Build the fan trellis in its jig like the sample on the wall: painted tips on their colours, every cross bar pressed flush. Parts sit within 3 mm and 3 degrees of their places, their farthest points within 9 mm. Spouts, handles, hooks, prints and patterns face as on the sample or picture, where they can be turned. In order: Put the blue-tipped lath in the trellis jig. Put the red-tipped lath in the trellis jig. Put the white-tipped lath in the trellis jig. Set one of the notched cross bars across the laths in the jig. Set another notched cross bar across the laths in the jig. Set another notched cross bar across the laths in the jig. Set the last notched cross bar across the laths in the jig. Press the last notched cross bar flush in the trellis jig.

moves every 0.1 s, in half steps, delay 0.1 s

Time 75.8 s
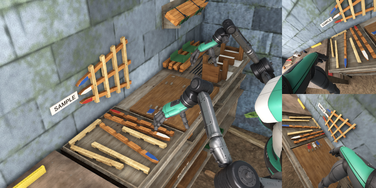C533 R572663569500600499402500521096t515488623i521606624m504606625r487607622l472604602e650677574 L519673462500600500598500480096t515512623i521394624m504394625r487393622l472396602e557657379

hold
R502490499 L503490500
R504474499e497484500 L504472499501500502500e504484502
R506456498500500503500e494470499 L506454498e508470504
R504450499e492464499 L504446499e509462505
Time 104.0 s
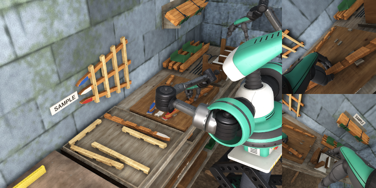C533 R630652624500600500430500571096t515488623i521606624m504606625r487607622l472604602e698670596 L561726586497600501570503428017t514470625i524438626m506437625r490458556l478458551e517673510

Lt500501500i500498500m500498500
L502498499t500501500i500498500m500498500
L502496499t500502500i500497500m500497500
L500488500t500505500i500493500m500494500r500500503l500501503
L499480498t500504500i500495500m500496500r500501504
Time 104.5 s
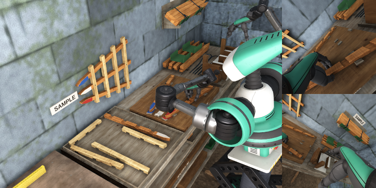C533 R630652624500600500430500571096t515488623i521606624m504606625r487607622l472604602e698670596 L561726586497600501570503428024t514473625i524435626m506434626r490458556l478458551e517673510

L495464496500498500500t501502500i500497499r500502507l501502506
L489454492502494499500t501498500i500502499m500502500
L465458480502480499500r499500504l500500503e488476482
L436472466502464499500r500500502l500500502
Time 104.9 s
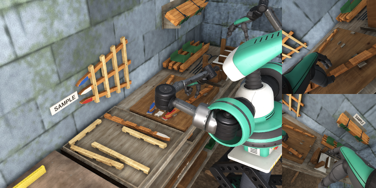C533 R630652624500600500430500571096t515488623i521606624m504606625r487607622l472604602e698670596 L559719585497600501572503430029t515475625i524432625m506432626r490460563l479461557e516670509

L407486450500446500500r500500502l500500502
L388496439499434498500r500500502e467474447
L379502435499428498500e472440440
L376500433501426497500e480426438
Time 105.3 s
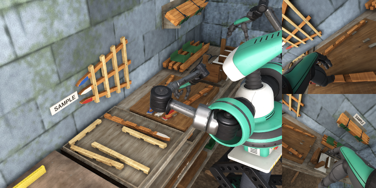C533 R630652624500600500430500571096t515488623i521606624m504606625r487607622l472604602e698670596 L541717575498600501593503462027t515474625i524433625m506433625r490460566l478461559e511667502

L377498432501426497500e484442440
L376498433499426498500e487454446
L374500434497426499500e492464452
L373498432499426498500e493470454
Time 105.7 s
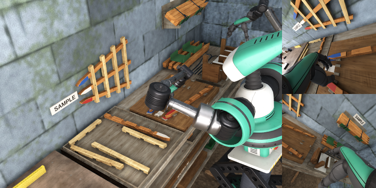C533 R630652624500600500430500571096t515488623i521606624m504606625r487607622l472604602e698670597 L516717561499600501599501512027t515474625i524433625m506433625r490460566l478461559e507656489

L375500431499426498500e490490460
L376498433500426500500e488504465
L378506433497428499500e487518475
L387514438497432499500e489522483
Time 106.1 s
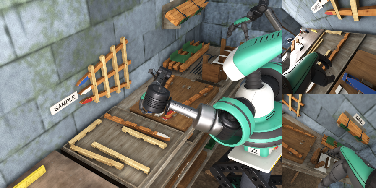C533 R630652624500600500430500571096t515488623i521606624m504606625r487607622l472604602e698669596 L492716547500600501581499559027t515474625i524433625m506433625r490460566l478461559e505652481

L410530450498446501500e491526491
L437540463498462501500e492528498
L465536480500480500500e495520503
L487524493500492500500
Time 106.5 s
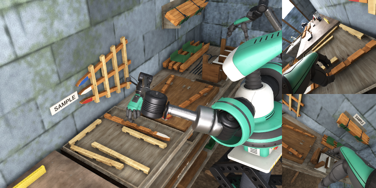C533 R630652624500600500430500571096t515488623i521606624m504606625r487607622l472604602e698670596 L475723538501600499556500583027t515474625i524433625m506433626r490460566l478461559e503658478

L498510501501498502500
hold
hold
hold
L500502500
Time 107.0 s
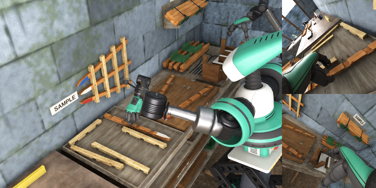C533 R630652624500600500430500571096t515488623i521606624m504606625r487607622l472604602e698670597 L474725538501600500554500584027t515474625i524433625m506433626r490460566l478461559e503659479

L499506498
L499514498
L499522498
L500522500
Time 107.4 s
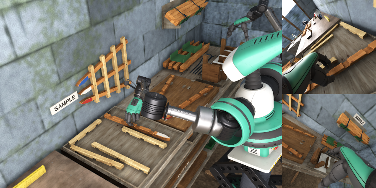C533 R630652624500600500430500571096t515488623i521606624m504606625r487607622l472604602e698670597 L474727537501600500554500584027t515474625i524433625m506433626r490460566l478461559e503660479

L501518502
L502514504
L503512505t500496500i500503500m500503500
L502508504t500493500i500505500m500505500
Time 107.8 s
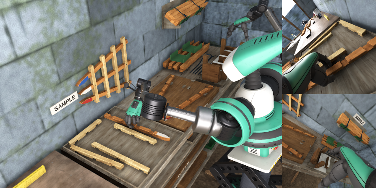C533 R630652624500600500430500571096t515488623i521606624m504606625r487607622l472604602e698670597 L474731538501600500554500584026t515474625i524433625m506433626r490460566l478461559e502661479

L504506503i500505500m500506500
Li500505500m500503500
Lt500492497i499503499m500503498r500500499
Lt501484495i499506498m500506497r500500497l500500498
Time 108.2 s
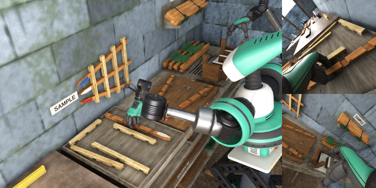C533 R630652624500600500430500571096t515488623i521606624m504606625r487607622l472604602e698670597 L475732538500600500554500584019t515470625i524437626m506436626r490460566l478461559e502662480

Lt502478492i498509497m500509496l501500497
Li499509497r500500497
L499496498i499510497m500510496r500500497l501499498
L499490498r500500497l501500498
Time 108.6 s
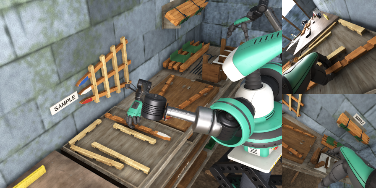C533 R630652624500600500430500571096t515488623i521606624m504606625r487607622l472604602e698670597 L475732538501600500554500584017t515468624i524437625m506436625r490460562l479460557e502662480

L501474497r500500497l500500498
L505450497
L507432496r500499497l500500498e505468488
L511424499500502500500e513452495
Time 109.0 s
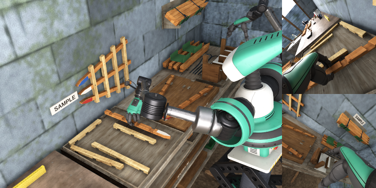C533 R630652624500600500430500571096t515488623i521606624m504606625r487607622l472604602e697670597 L475725538500600500554500584017t515468624i524437625m507436625r490460559l479460554e503660479

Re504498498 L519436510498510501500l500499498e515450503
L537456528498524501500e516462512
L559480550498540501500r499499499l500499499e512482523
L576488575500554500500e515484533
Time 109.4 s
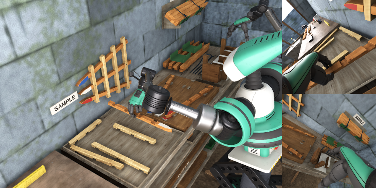C533 R630652624500600500430500571096t515488623i521606624m504606625r487607622l472604602e698670596 L480714541500600499563500578017t515468624i524437625m507436625r490459557l478459552e505652479

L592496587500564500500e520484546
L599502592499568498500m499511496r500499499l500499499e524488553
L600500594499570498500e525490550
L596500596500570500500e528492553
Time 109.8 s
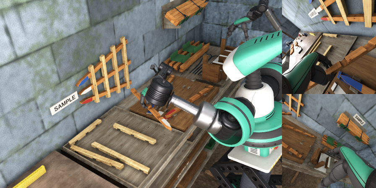C533 R630652624500600500430500571096t515488623i521606624m504606625r487607622l472604602e698669596 L498714559500600499590501544017t515468624i524437625m507436626r490458556l478458551e509649487

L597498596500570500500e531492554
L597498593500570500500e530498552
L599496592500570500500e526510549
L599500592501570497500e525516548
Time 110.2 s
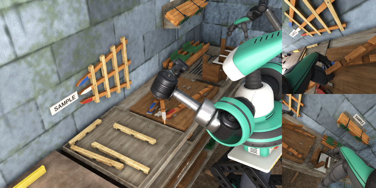C533 R630652624500600500430500571096t515488623i521606624m504606625r487607622l472604602e698669596 L517714578499600498600501496017t515468624i524437625m507436626r490458556l478458551e515648498

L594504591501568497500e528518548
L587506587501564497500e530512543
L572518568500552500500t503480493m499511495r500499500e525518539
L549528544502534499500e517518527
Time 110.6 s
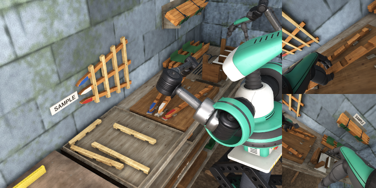C533 R630652624500600500430500571096t515488623i521606624m504606625r487607622l472604602e698670596 L536715596499600497588499452017t515468624i524437625m507436626r490458556l478458551e521651508

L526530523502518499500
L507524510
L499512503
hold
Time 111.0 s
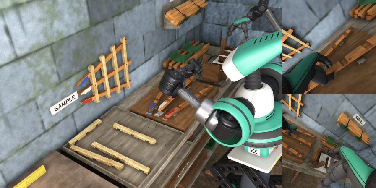C533 R630652624500600500430500571096t515488623i521606624m504606625r487607622l472604602e698670597 L541720600499600498582500442017t516468624i524437625m506437625r490457556l478458551e524654513

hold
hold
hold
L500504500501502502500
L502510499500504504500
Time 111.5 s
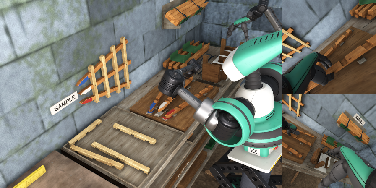C533 R630652624500600500430500571096t515488623i521606624m504606625r487607622l472604602e698670597 L541721600499600498582500442017t516468624i524437625m506437625r490457556l478458551e523654512

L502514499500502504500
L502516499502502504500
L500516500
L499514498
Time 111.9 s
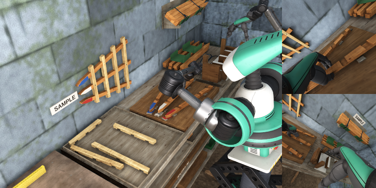C533 R630652624500600500430500571096t515488623i521606624m504606625r487607622l472604602e698670597 L541724600496600499581502441017t516468624i524437625m506437625r490457556l478458551e523655513

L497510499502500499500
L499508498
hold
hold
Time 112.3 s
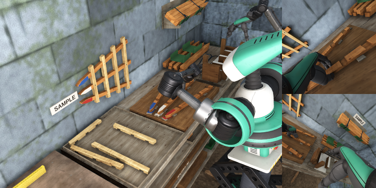C533 R630652624500600500430500571096t515488623i521606624m504606625r487607622l472604602e698670597 L540726600497600500581502441017t516468624i524437625m506437625r490457556l478458551e523656513

hold
L500500500t501490497i499505498m500505498
L500502500t500499500i500501500m500501500
L500500500t500501500i500499500m500499500
Lt500501500i500498500m500498500
L500498500t500502500i500498500m500498500
L500496500t500502500i500497500m500497500
L500490500t500505500i500496500m500496500r500502503l501502502
L499482498r500503504l500501503
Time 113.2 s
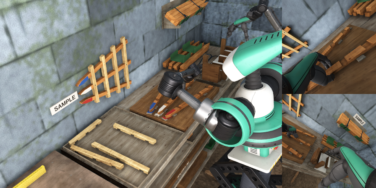C533 R630652624500600500430500571096t515488623i521606624m504606625r487607622l472604602e698670597 L540726600497600499581502441023t516472625i524433626m506434626r490457556l478458551e523656513

L498468496t499503500r500502506l501502506
L494456492500504500500r500500504l500500504e493476483
L479458477500514500500r500500503l500500502e477472460
L459468461499524498500r500500502l500500502
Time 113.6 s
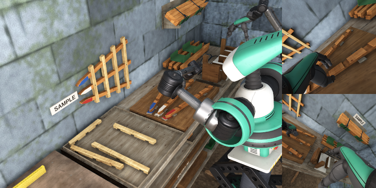C533 R630652624500600500430500571096t515488623i521606624m504606625r487607622l472604602e698670597 L540720600496600500580503440030t515476625i524430626m506431626r490460562l478460556e522654511

L434484436499538498500r500500502
L416492420499548498500r500500502e422504371
L405498408499554498500r500500502l501500501e428512352
L404498406497556499500e444520348
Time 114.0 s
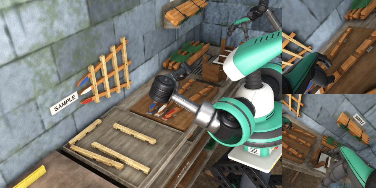C533 R630652624500600500430500571096t515488623i521606624m504606625r487607622l472604602e698670596 L529716588497600500564502423031t515476625i524430626m506431626r490459565l478460558e510652493

L404500406497556499500e458532350
L404500406497556499500l500501501e477540360
L403498407499558498500e487540373
L403502407497558499500
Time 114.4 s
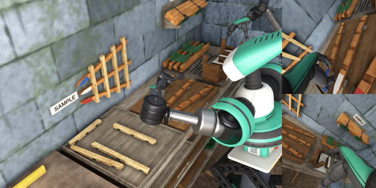C533 R630652624500600500430500571096t515488623i521606624m504606625r487607622l472604602e698669596 L510716570498600500530500405031t515476625i524430626m506431626r490460566l479460559e501657464

L403500407498558501500
L404500406498558501500
L404500406499558498500
L407500407499558498500e502520478
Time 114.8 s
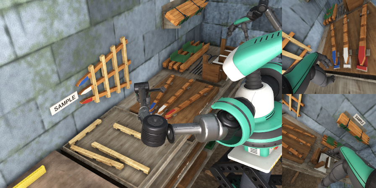C533 R630652624500600500430500571096t515488623i521606624m504606625r487607622l472604602e698669596 L491716551499600500491500400031t515476625i524430626m506431626r490460566l479461560e502666445

L412508411497556499500e500512496
L418516419498552501500e496510509
L435530437497542499500
L456542456497530499500
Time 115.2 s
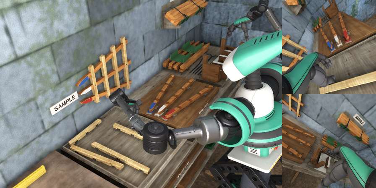C533 R630652624500600500430500571096t515488623i521606624m504606625r487607622l472604602e698670596 L474718533500600500455500410031t515476625i524430626m506431626r490460566l479461560e502670442

L477534478498516501500
L491522491
L500508500
hold
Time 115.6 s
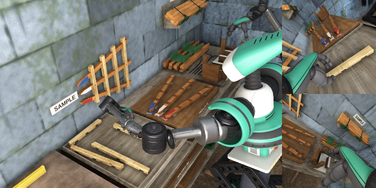C533 R630652624500600500430500571096t515488623i521606624m504606625r487607622l472604602e698670597 L467724527500600500444500417031t515476625i524430626m506431626r490460566l479461560e501672444

hold
L500500500
hold
L500502500
L502506499
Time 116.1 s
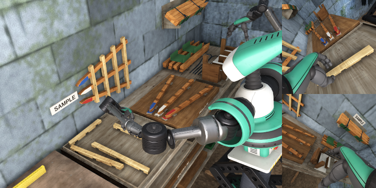C533 R630652624500600500430500571096t515488623i521606624m504606625r487607622l472604602e698670597 L467725527499600499444499417031t515476625i524430626m506431626r490460566l479461560e501672444

L502518499
L502530499
L500534500t500494500i500506500m500506500
L500526500502500499500
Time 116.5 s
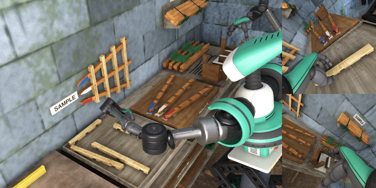C533 R630652624500600500430500571096t515488623i521606624m504606625r487607622l472604602e698670597 L468728527499600499444499417031t515476625i524430626m506431626r490460566l479461560e501673444

L500514500t500494500i499506500m500506500
Lt500495500i499506500m500506500
L500500500t500498499i500501499m500501499
Lt501491497i500504499m500504498r500500499l500500499
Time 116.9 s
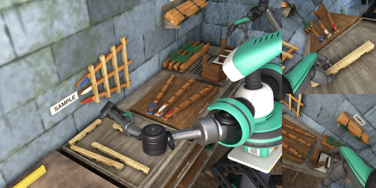C533 R630652624500600500430500571096t515488623i521606624m504606625r487607622l472604602e698670597 L468732527500600500444500417019t515471625i524437626m507437626r490460566l479461560e501674444

Lt501483494i499507497m499507496r500500497l501500497
L500498500t502479493i498510497m499510496
L500492500r500500497l501499497
L500482500r500500497l501500497
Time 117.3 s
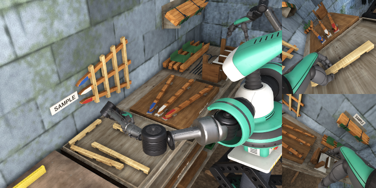C533 R630652624500600500430500571096t515488623i521606624m504606625r487607622l472604602e698670597 L468732527500600500444500417017t515469624i524437625m506437625r490460563l479461557e501674444

L500460500r500500497l500500498
L502438499r500500497l500500498e500478500
L504424503e501472502
L509426509r500499497l500499498
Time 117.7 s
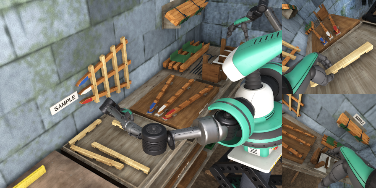C533 R630652624500600500430500571096t515488623i521606624m504606625r487607622l472604602e698670597 L468725527500600500444500417017t515469624i523437625m506437625r490460560l479461554e501673444

L526448527
L545470551497502499500
L566488578t501481494r499499499l500499499
L581496597e493486547
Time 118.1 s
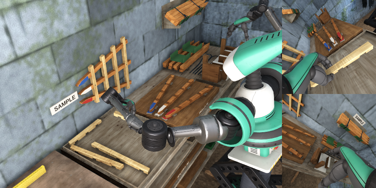C533 R630652624500600500430500571096t515488623i521606624m504606625r487607622l472604602e698669596 L472714532500600500443500418017t515469624i523437625m506438625r490459557l479460552e501669446

L591500606e493486556
L593498607r500499499l500499499e495484566
L595500606501500497500e497488572
L593498607e501488579
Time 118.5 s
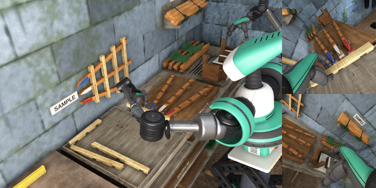C533 R630652624500600500430500571096t515488623i521606624m504606625r487607622l472604602e698669596 L489714552500600498443499418017t515469624i523437625m506437625r490458557l478459551e500666457

L593500607e506488588
L593498607e512488591
L593498607e520488596
L592500605500502500500e528494603
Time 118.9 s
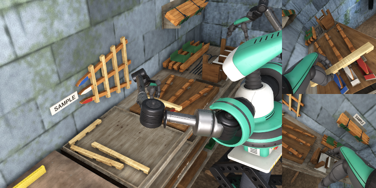C533 R630652624500600500430500571096t515488623i521606624m504606625r487607622l472604602e698670596 L507714573501600498443499418017t515469624i523437625m506437625r490458556l478458551e501664474

L588504601499502498500e535498599
L578508592e538500588
L556514567
L536522542
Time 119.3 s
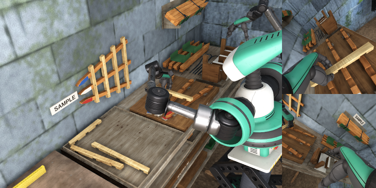C533 R630652624500600500430500571096t515488623i521606624m504606625r487607622l472604602e698670596 L525714594502600497442499419017t515469624i523437625m506437625r490458556l478458551e508663494

L515518519
L505512504
L497504499
hold
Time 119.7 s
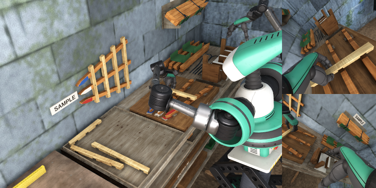C533 R630652624500600500430500571096t515488623i521606624m504606625r487607622l472604602e698670597 L530718599502600497442499418017t515469624i523437625m506437625r490458556l478458551e510664500

hold
hold
L499504498501500497500
L499512498502502495500
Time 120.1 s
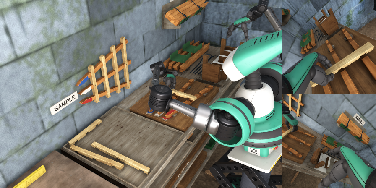C533 R630652624500600500430500571096t515488623i521606624m504606625r487607622l472604602e698670596 L529718599502600498442499418017t515469624i523437625m506437625r490458556l478458551e510665500

L499520498502502495500
L499522498
L500516500
L500512500
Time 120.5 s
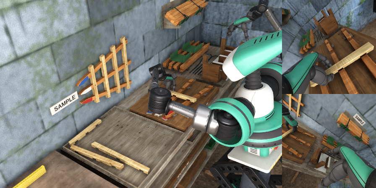C533 R630652624500600500430500571096t515488623i521606624m504606625r487607622l472604602e698670596 L529722599504600499442501419017t515469624i523437625m506437625r490458556l478458551e510668499

hold
hold
hold
L502498499503500501500t502478492i499512496m500511495r500499500
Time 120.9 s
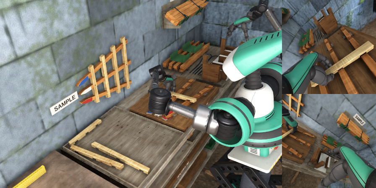C533 R630652624500600500430500571096t515488623i521606624m504606625r487607622l472604602e698670596 L529724599504600499441501419017t515469624i523437625m506437625r490458556l478458551e510669500

L504500498506500503500t502474490i498513495m500513494
L504502498t503473490i498514495
L501508497m499513494
L500514500
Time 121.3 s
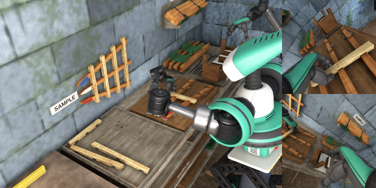C533 R630652624500600500430500571096t515488623i521606624m504606625r487607622l472604602e698670597 L530724599503600501442503419016t515469624i524438625m507438625r490457556l478458551e509668498

L500522500
L502522499
L499516498
L499512498e501498502
